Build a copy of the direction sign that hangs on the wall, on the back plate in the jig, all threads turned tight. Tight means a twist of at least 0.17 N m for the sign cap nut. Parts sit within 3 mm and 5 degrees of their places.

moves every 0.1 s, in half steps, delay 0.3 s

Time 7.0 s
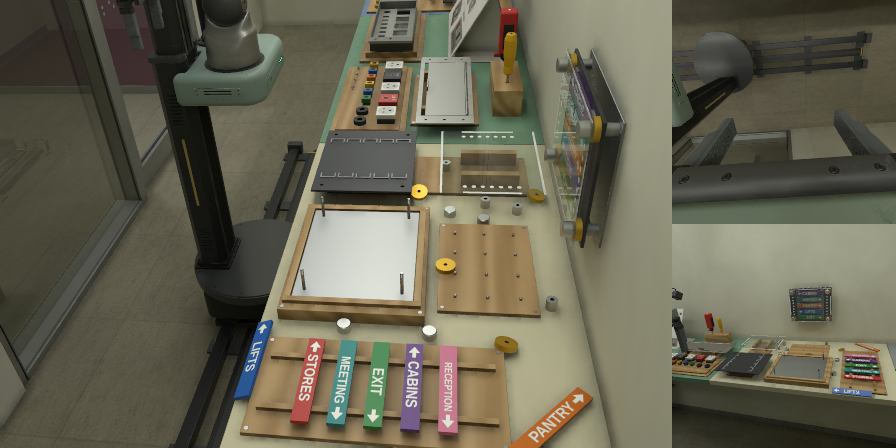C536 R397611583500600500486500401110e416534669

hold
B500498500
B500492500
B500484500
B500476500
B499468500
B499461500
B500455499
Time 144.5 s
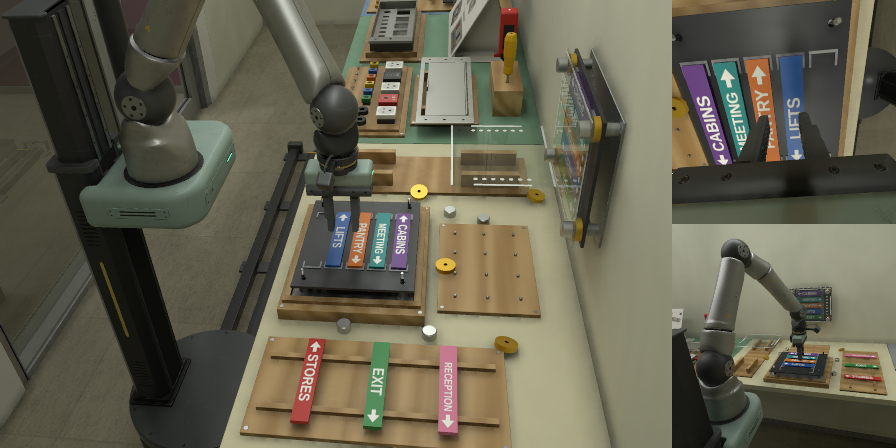C536 R492672487500600500401500515032e449548533

R516506396500500500504
R515506397
R515506397
R516508396
R516508396
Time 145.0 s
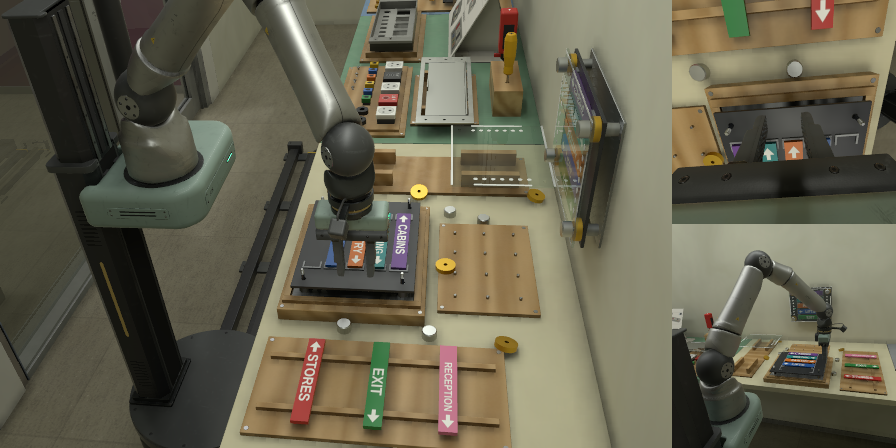C536 R496673458500600501401500515037e457559517

R514506404
R512504416499500499503
R510504436
R507504460
R503502481
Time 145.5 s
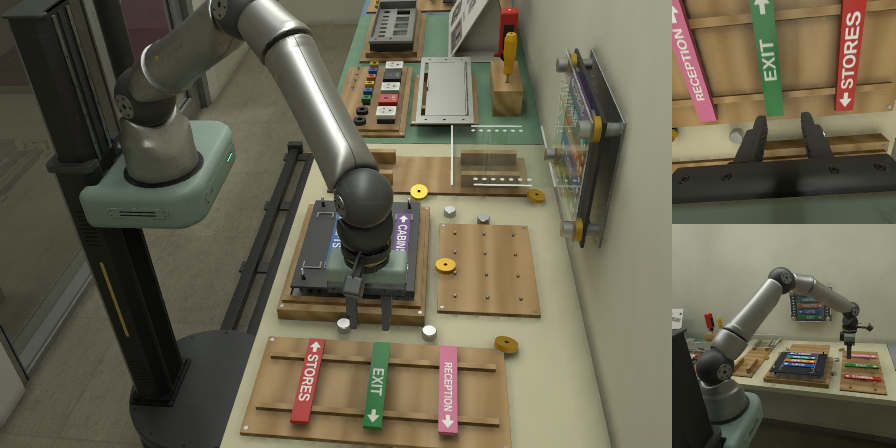C536 R500675432500600501401500515037e461575499

R501500493
hold
hold
hold
R501508501
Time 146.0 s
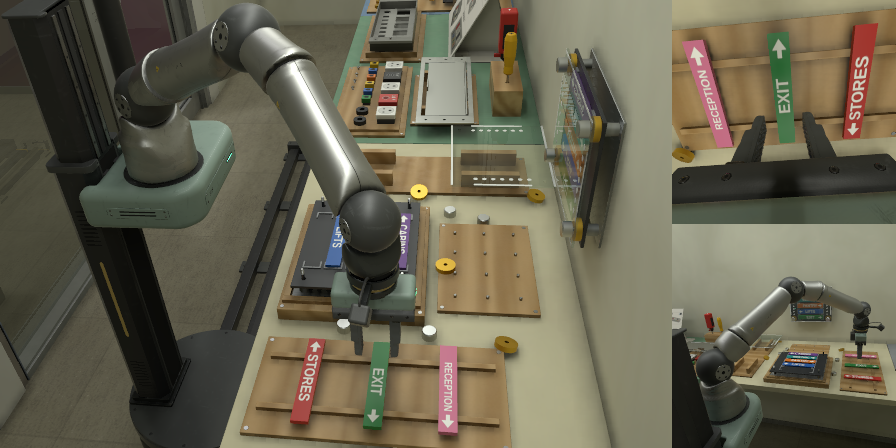C536 R502676419500600501401500515040e461582492

R501520501
R500536500499502501500
R500546500
R501544501
R500538500
R500528500
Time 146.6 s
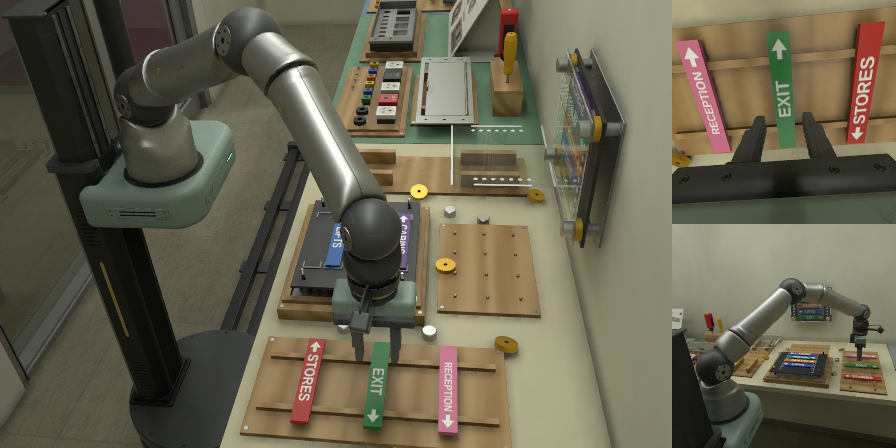C536 R502679419500600500401500515040e462584491

R500522500
hold
R500502500
R500500500500500500492
hold
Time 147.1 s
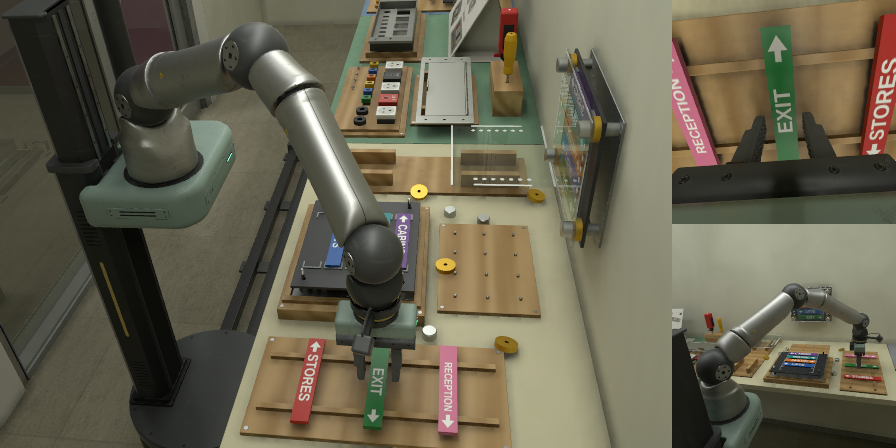C536 R502690419500600500401500515040e464589490

hold
hold
R500500500500500500468
hold
hold
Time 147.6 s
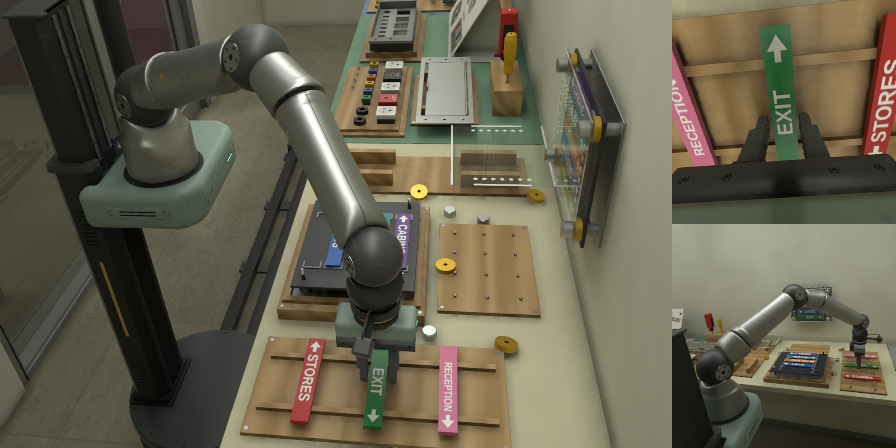C536 R502690419500600500401500515032e464590490

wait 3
R500488500
R500474500
R500454500
R497440506
R491436530
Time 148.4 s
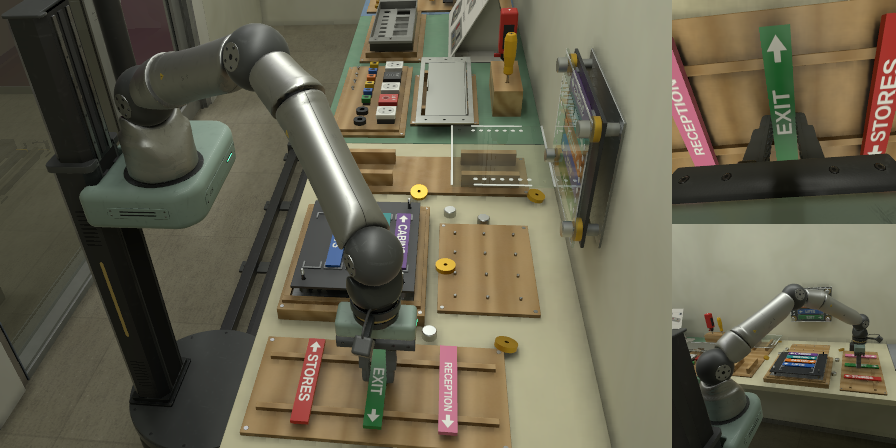C536 R502690419500600500401500515025e464589490

R483446560500500503500
R477466582
R475486593500500503500
R472494596500500506500
R473494598
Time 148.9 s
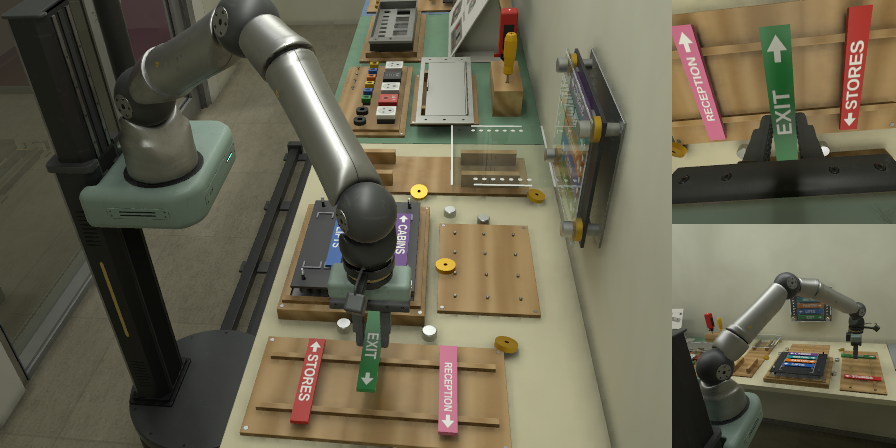C536 R500675426499600500401499515025e461576497

R473494598502500504500
R471494598500500506500
R472494596500500506500
R473494598
R472494596502500504500
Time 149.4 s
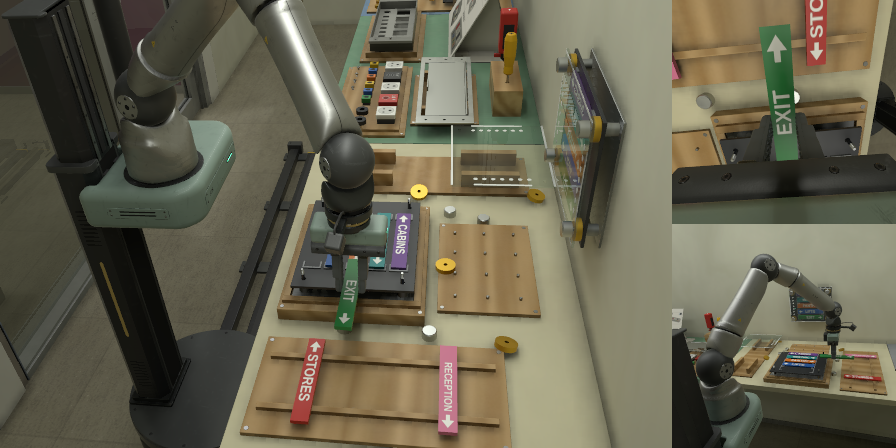C536 R493672453496600499401496515025e457559515

R472494596500500506500
R473496598
R473498595500498503500
R478514577502498504500
R486532554502500504500
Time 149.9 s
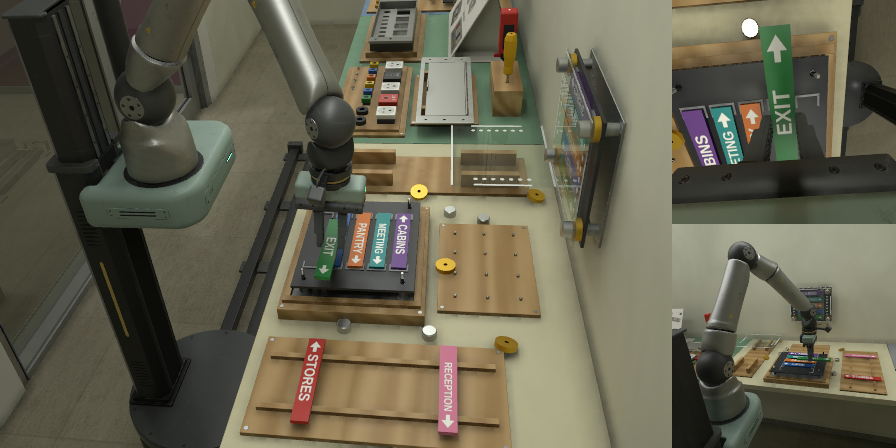C536 R485670480492600499401492515025e449548531

R493534529
R498524509
R500514500
hold
hold
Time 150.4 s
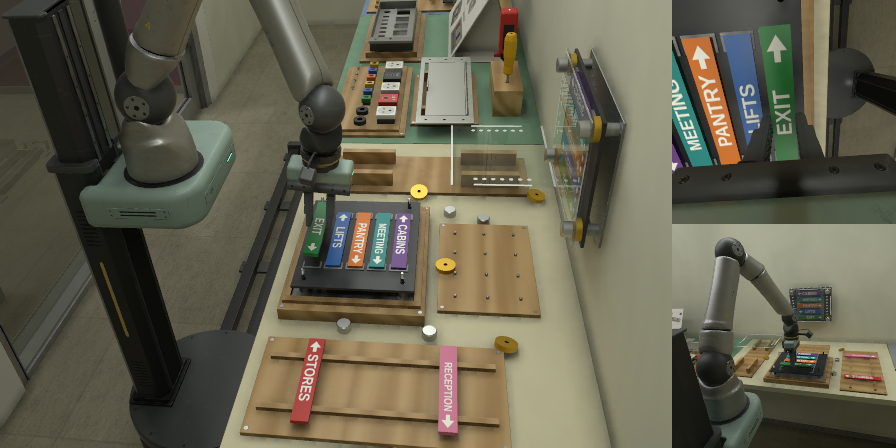C536 R480675498490599499402490515025e447546539

hold
hold
R500504500
R500508500499500499500
R500510500
R500510500
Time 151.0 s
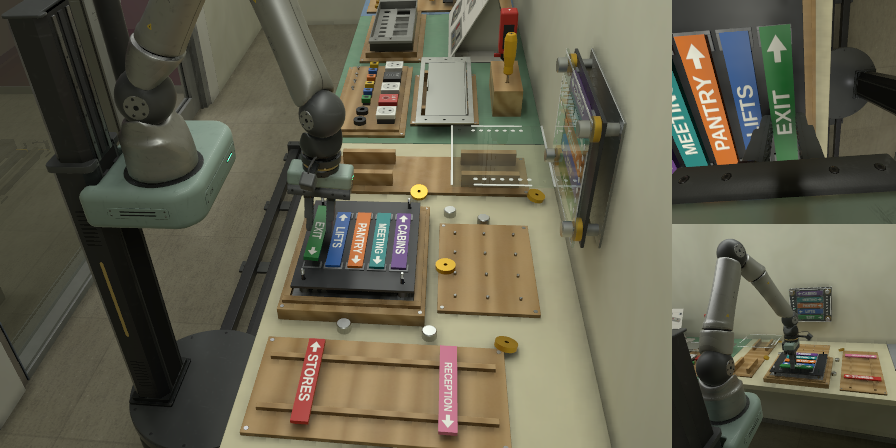C536 R480677498490599500402490515025e448547538

hold
R500504503
R500502503503500500500
R501502501
R501502499503500500500
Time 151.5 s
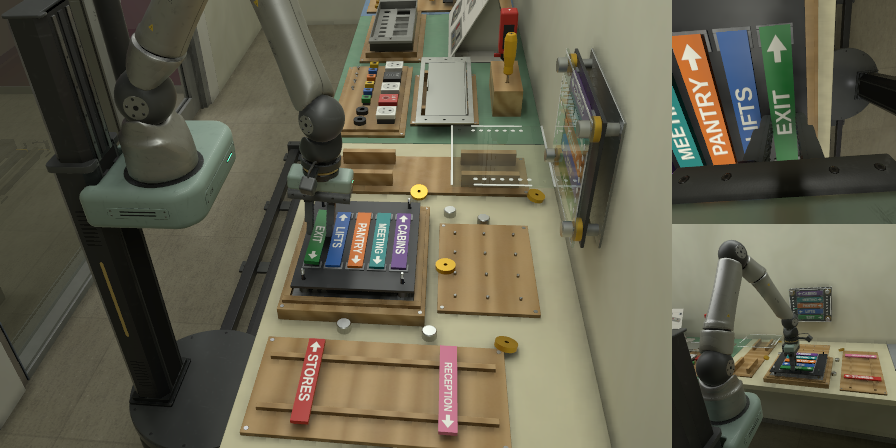C536 R480679498490600499402490515025e450548538

R501502499501500499500
R501502499500500492500
R500502500498500485500
R500502500498500487500
R499502499498500493500
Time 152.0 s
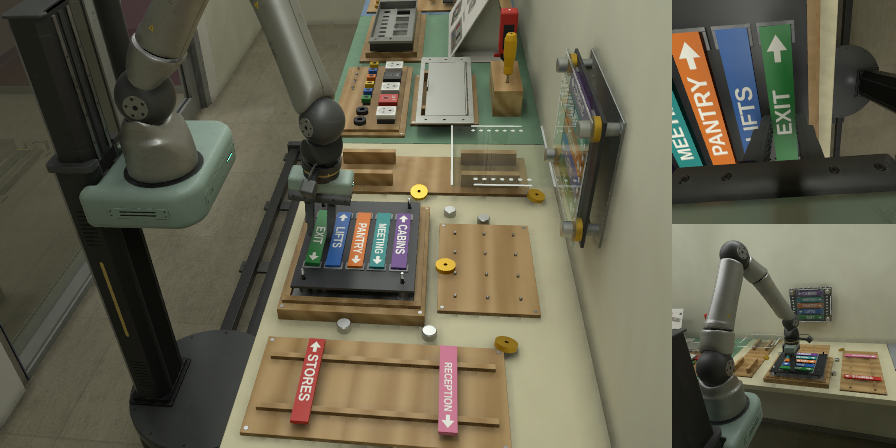C536 R480680498491600501402491515025e450548537

hold
hold
hold
R499500501500500500510
R499498501501500499504
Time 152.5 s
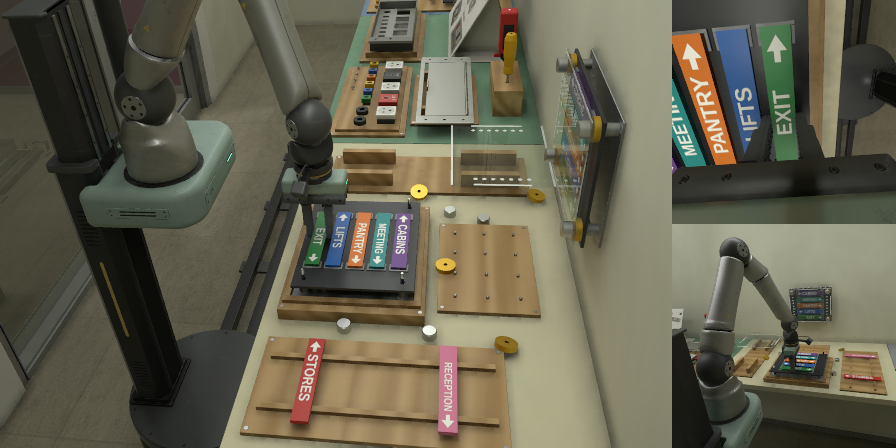C536 R480681498500600499401500515025e447546535

R499490501
R501478501
R506462503
R513454512500500500504
R537470534
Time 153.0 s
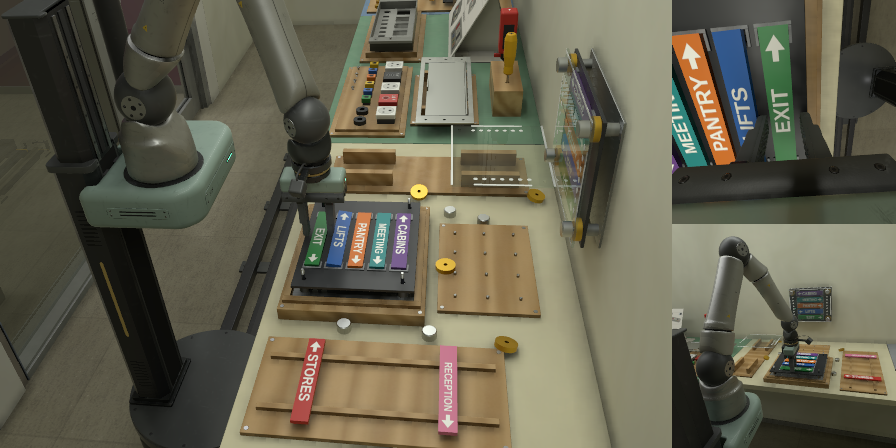C536 R479679498500600500401500515034e445545535

R562492557503500500504
R575504566504500501500
R577508567504500498503
R577508570504500498500
R575508569504500498504
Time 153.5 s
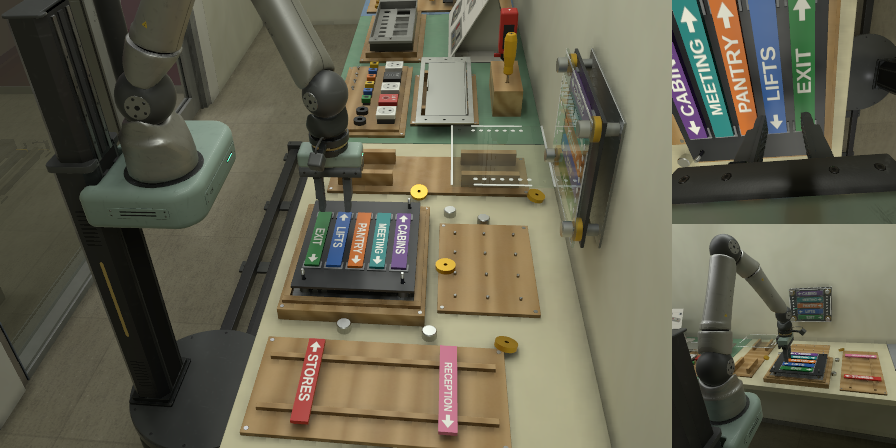C536 R490672508500600501401500515037e443543541

R575510569504500498500
R577510567504500498504
R575508569506498500500
R574508567
R565508559504500498500
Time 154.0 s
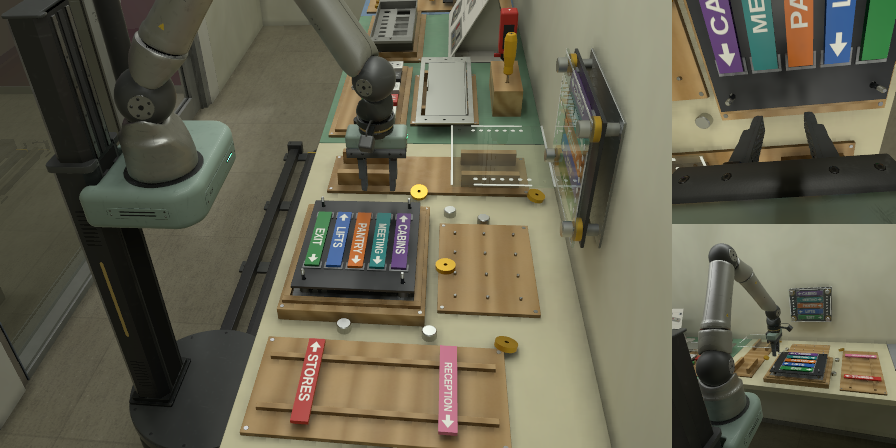C536 R511674527501600505401500515048e453549549

R555506550504500498503
R538504532
R524504522
hold
R503500503
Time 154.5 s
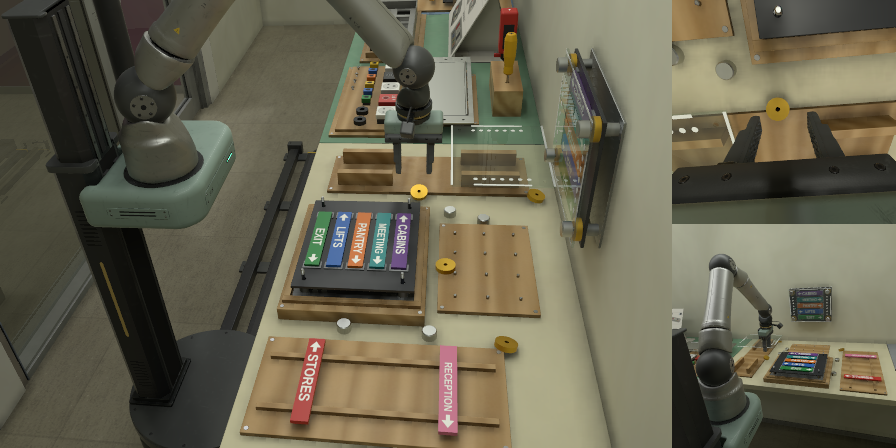C536 R529676543501600508401500514051e463557555

hold
hold
R500510500497500500500
R500520500494500500500
R500536503490502502500
R499546504487502505500
